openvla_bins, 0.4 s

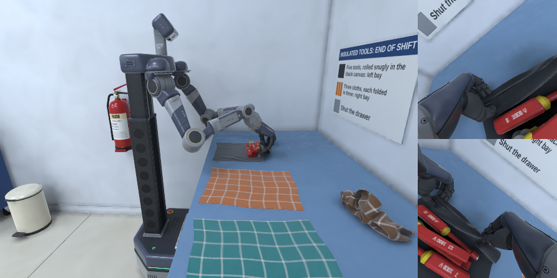R 302 40 1178, 7 91 41, 100 -8 0, 0, tips 16 48 124, 22 56 127, 3 48 126, -12 47 122, -28 49 110. L 358 27 1365, 4 97 23, -98 -1 19, 29, tips 15 -25 124, 21 -69 126, 4 -69 125, -13 -69 122, -28 -70 109. Base. Camera 1282, -4 -95 -30

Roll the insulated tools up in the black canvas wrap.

128 128 128 128 128 128 0 128 128 128 128 128 128 128 128 128 128 128 128 128 128 128 126 128 128 128 128 128 40 128 125 128 128 134 128 128 132 128 128 133 128 128 132 128 128 128 128
